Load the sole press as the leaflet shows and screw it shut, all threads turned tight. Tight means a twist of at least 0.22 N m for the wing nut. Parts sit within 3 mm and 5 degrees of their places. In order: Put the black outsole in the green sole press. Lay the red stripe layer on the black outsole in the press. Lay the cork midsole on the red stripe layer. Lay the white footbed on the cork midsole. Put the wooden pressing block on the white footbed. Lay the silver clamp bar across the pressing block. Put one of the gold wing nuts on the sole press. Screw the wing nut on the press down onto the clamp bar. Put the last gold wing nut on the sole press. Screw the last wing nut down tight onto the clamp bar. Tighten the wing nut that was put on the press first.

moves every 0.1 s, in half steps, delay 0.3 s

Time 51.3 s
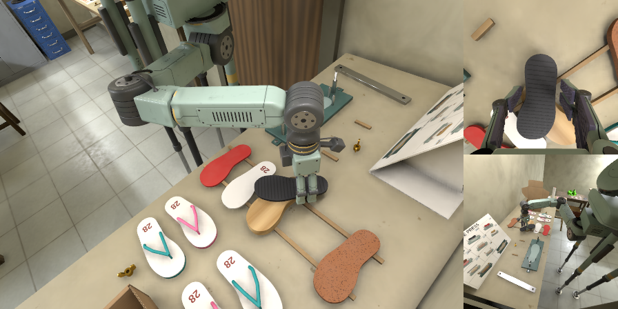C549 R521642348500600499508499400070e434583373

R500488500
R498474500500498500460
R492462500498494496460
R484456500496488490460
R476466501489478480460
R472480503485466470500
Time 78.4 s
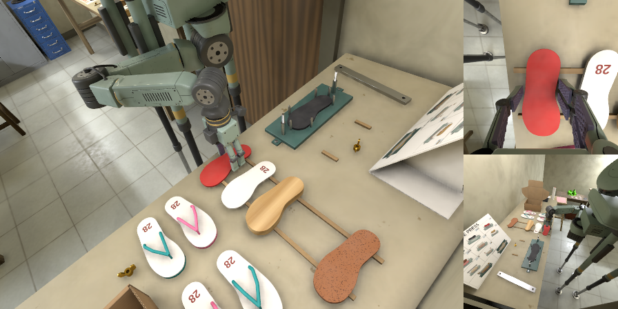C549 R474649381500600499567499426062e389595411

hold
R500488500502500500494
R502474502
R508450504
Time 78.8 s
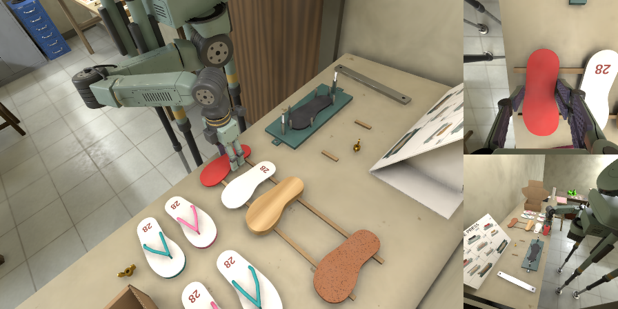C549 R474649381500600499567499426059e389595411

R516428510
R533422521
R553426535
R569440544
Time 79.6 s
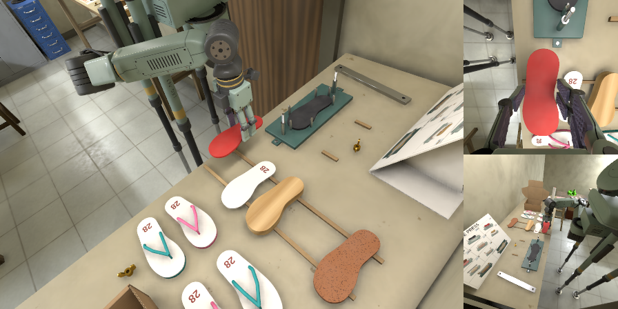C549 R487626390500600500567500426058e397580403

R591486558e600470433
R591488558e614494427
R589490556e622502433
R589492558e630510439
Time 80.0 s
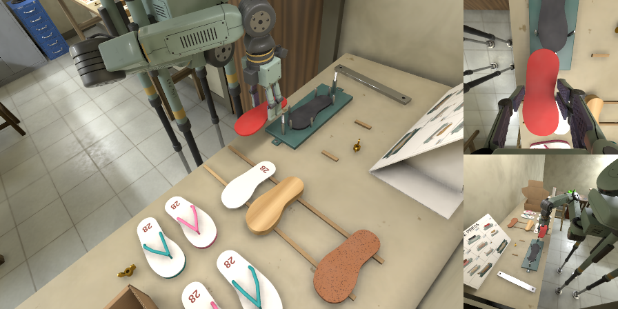C549 R506621402499600499567500426058e414568390

R589498558e631502455
R585516554e629514465
R581532552e619516475
R561554538
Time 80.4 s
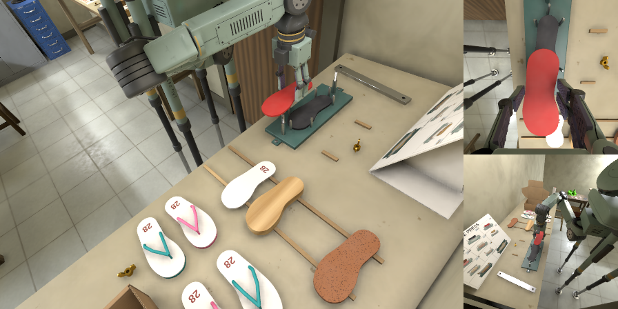C549 R526619414499600500567500426058e441567376

R537564523
R516554512
R506536504
R500516500
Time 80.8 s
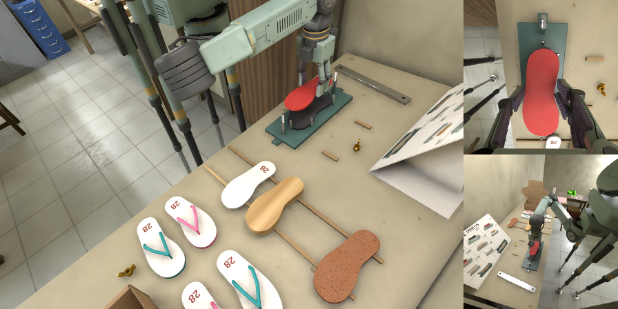C549 R541628424499600499567500426058e467568371

hold
hold
hold
hold
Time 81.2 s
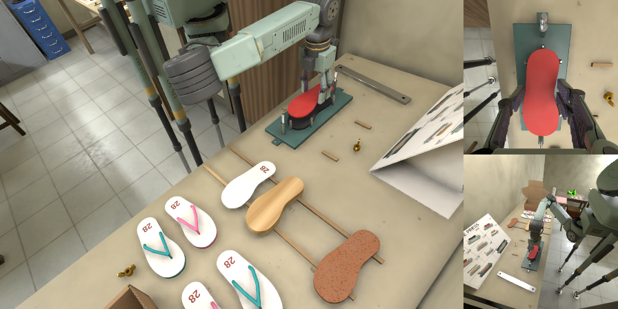C549 R542634425500600500567500426058e470571370

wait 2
R500510498
R500522498
R500534498
R500540500
R500536500
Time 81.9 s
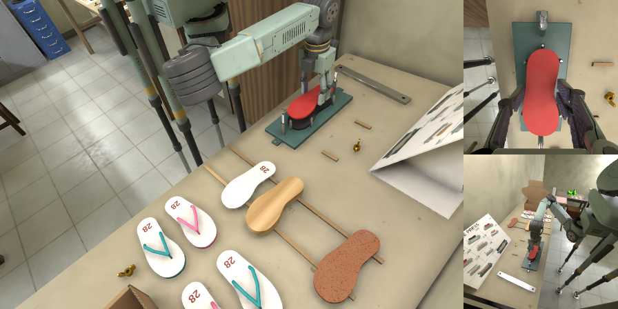C549 R542636424500600500567500426058e470571370

R500526500
R500512500
R500504500500500500517
R500500500
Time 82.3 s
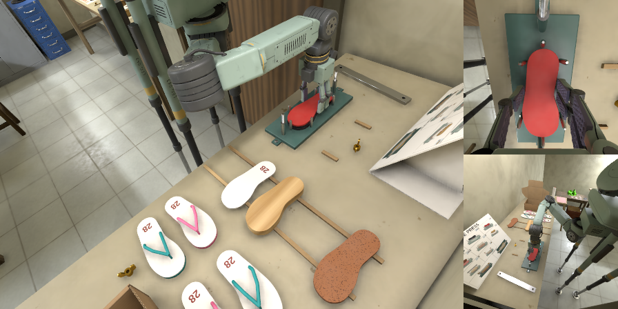C549 R542644424500600500567500426058e471574369

hold
hold
hold
hold
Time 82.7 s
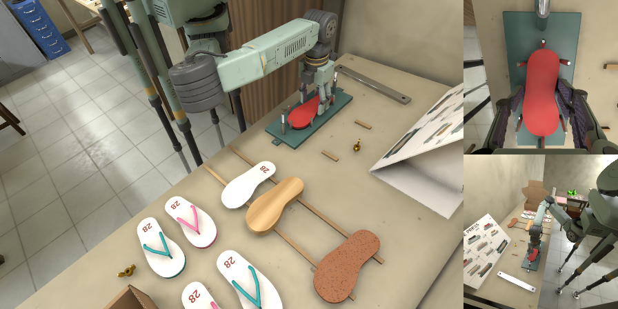C549 R542645424500600500567500426066e471575369

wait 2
R500486500
R500472496
R499464470
R498464440
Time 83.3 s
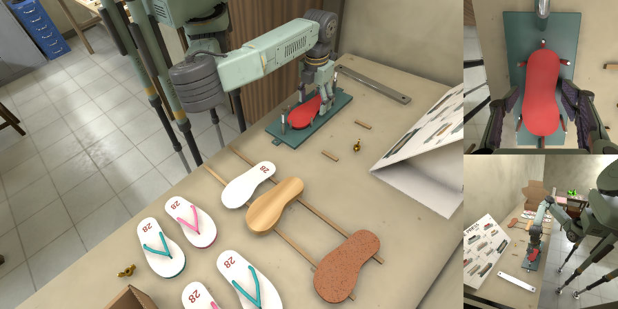C549 R542645424500600499567500426076e471575369

R500474414
R501484398
R501492392
R499494390
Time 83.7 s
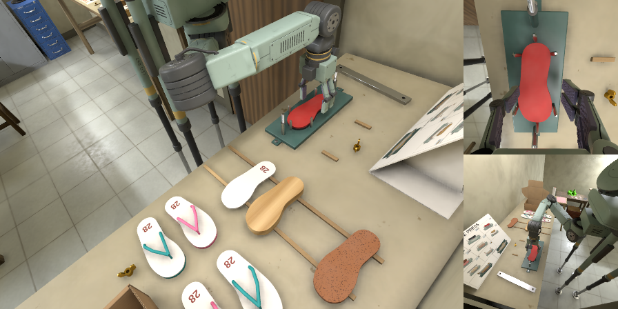C549 R542638418500600500567500426076e466574369

R499494390
R499494390
R499496390
R499496390
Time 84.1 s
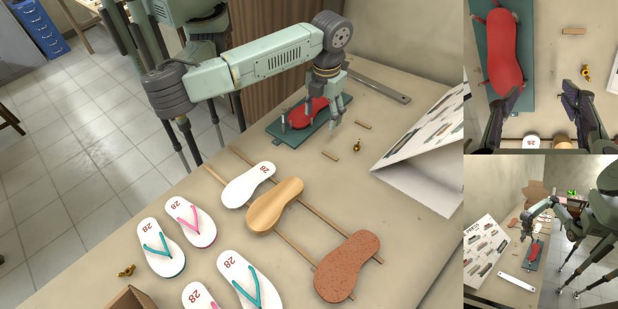C549 R542635395500600500567500426076e455577369

R501496390
R501496388
R501496392
R501494392
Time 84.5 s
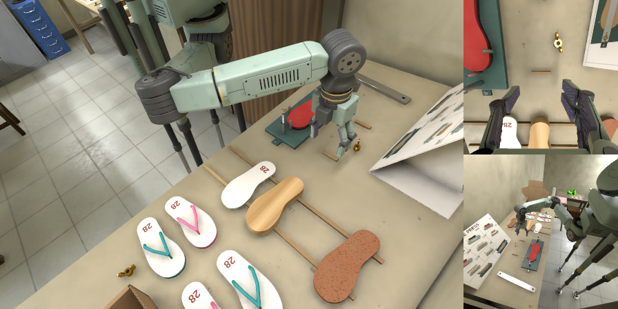C549 R542634371500600501567501426076e452580369

R501494390
R501496388
R501496390
R501498392
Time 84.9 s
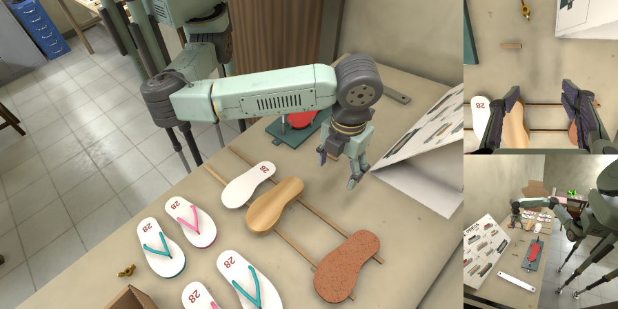C549 R542633347500600501567501426076e454582368

R503502398
R504508410
R502514436
R503514466
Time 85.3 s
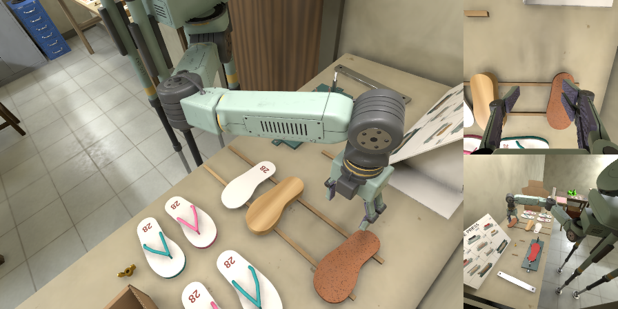C549 R541632322500600501567501426076e464583367

R504508486
hold
hold
hold
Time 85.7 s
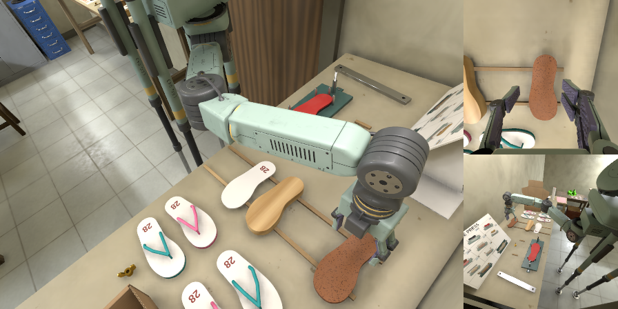C549 R542634308500600501567501426076e474585366

hold
hold
hold
R498514498
R498530496
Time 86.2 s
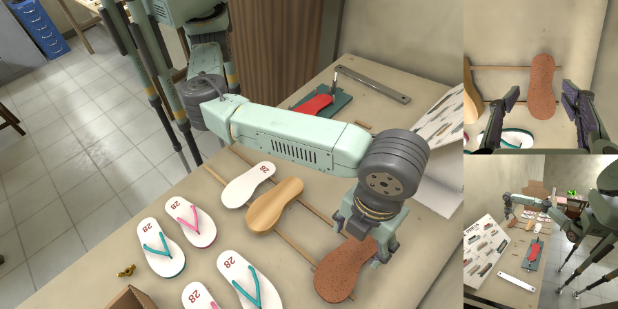C549 R542635307500600500567500426076e474585366

R498550494
R498558496
R496550498
R498530498
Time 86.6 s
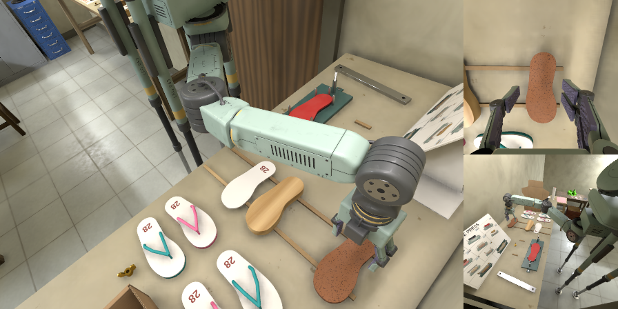C549 R541639307500600500567500426076e473587366

R500514500
hold
hold
R500500500500500500479
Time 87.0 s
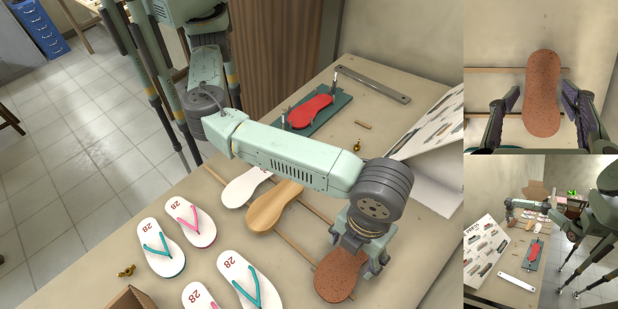C549 R541648306500600500567500426076e472592365

hold
hold
hold
hold
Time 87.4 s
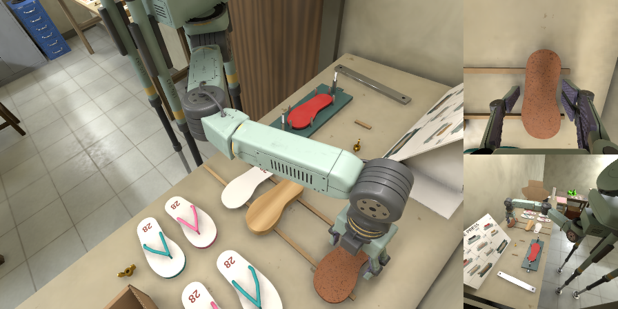C549 R541648306500600500567500426073e472592365

hold
hold
R500500500500500500493
hold
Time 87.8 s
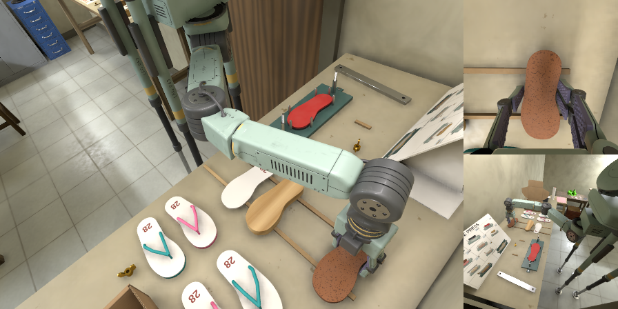C549 R541648306500600500567500426060e472592365

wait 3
R500488500500500500504
R500472504
R500452518
R501438536
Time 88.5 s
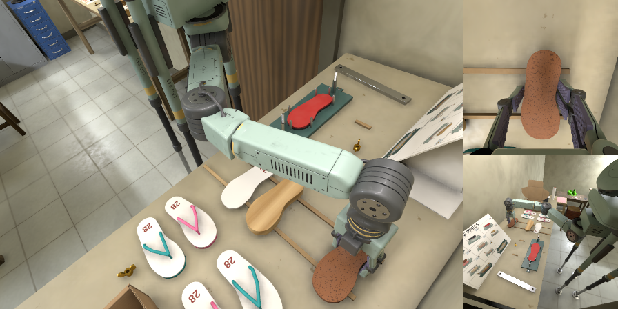C549 R541648306500600500567500426060e472592365

R500444562
R500456586
R500472598
R501484604
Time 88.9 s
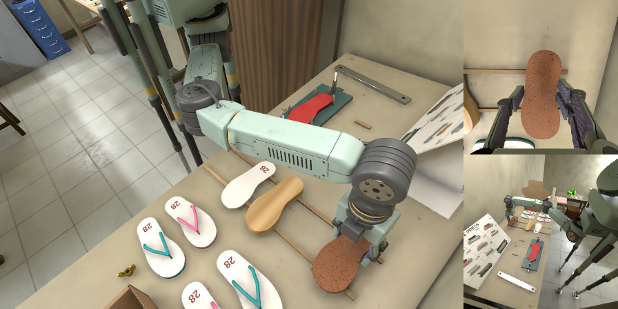C549 R541639310500600499567499426060e470587366

R501494606
R501496606
R501498604
R503500606
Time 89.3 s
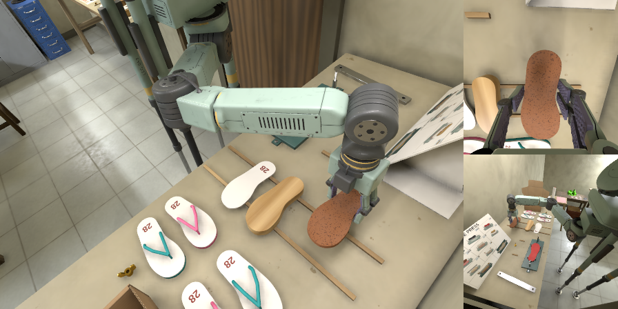C549 R541632331500600499567499426060e459582367

R503500608e486500502
R503498606
R503498604
R503500606
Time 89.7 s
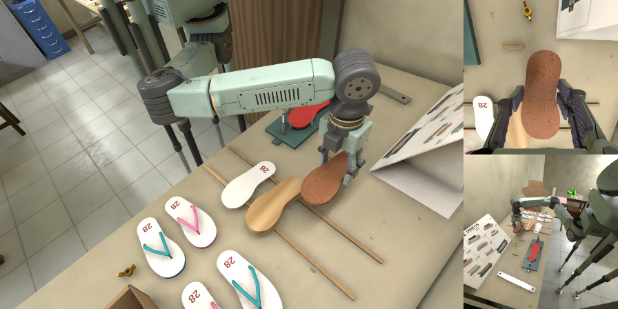C549 R541632354500600499567499426060e452580369

R503500606
R501498606
R503498608
R503498608
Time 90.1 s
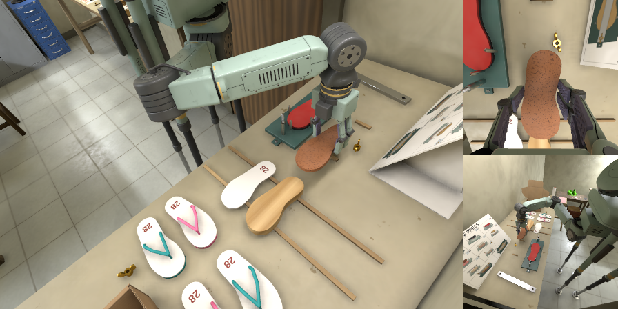C549 R542631377500600499567499426060e452578369

R503500606
R503502606
R502506596
R502510584
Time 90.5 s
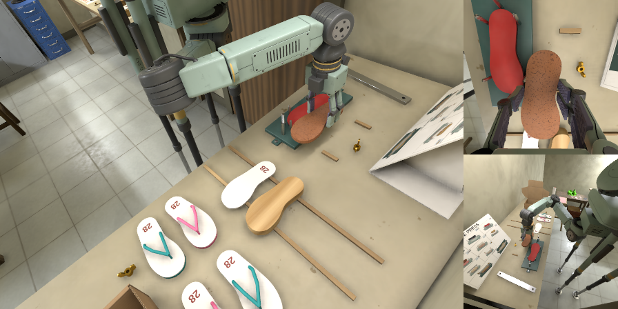C549 R542631399500600499567499426060e457574370

R501514558
R501516532
R500510512
hold
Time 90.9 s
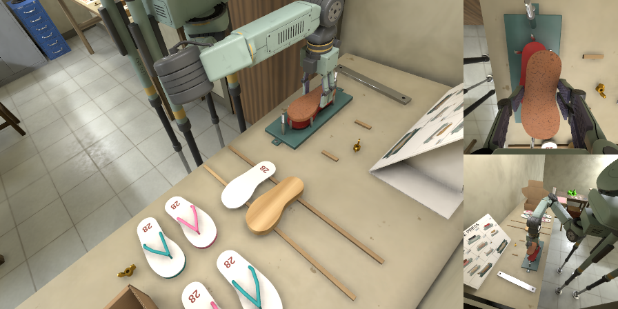C549 R542632420500600499567499426060e467570370

hold
hold
hold
hold
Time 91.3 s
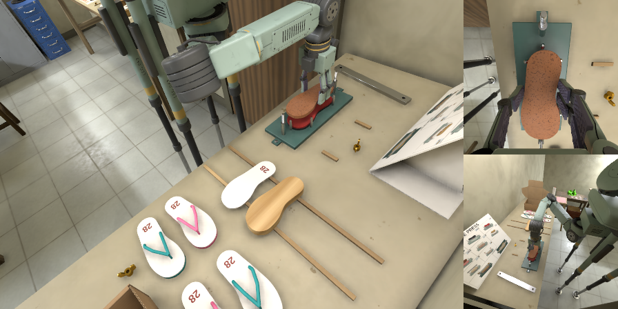C549 R542635424500600500567500426060e470570370

hold
R502504502500498500500
R504510502500496500500
R504526502
R502538502
R500536502
R498528500
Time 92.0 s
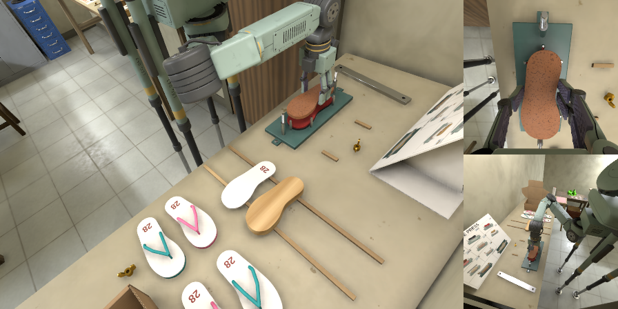C549 R542636425500600499568500427060e471570370

R500514500
R500504500500500500517
hold
hold
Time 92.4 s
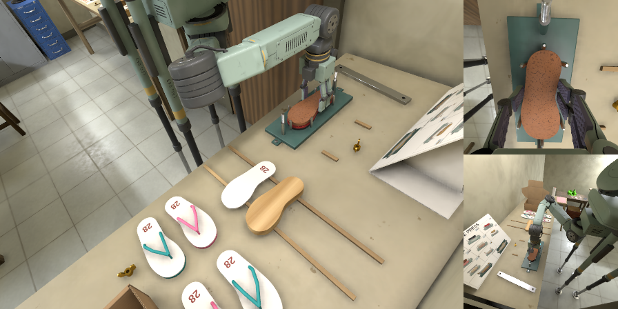C549 R543643425500600500568500427060e472573369

hold
hold
hold
hold
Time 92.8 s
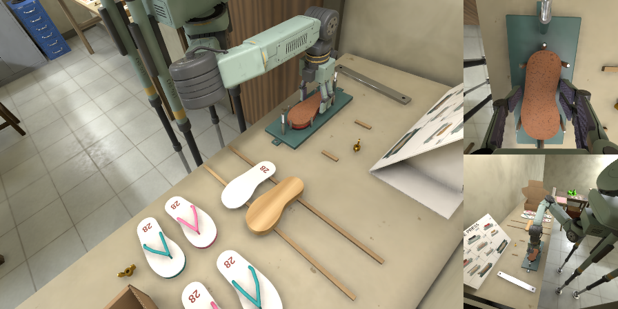C549 R543644425500600500568500427073e472573369

hold
R500486500
R498472496
R481458478
R465452455
R446462435
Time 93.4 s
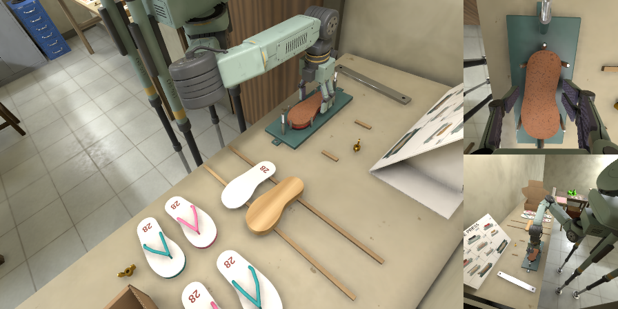C549 R543642425500600500568500427077e472573369

R434478422
R430490414500502500500
R430494414
R428498414
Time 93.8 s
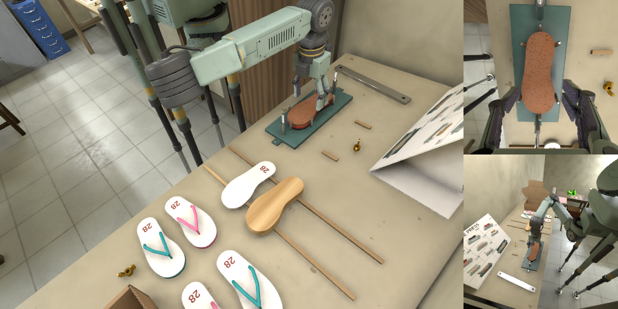C549 R535633416500600500568500427077e457572370

R428498412
R430498414
R428500414498502502500
R428502414
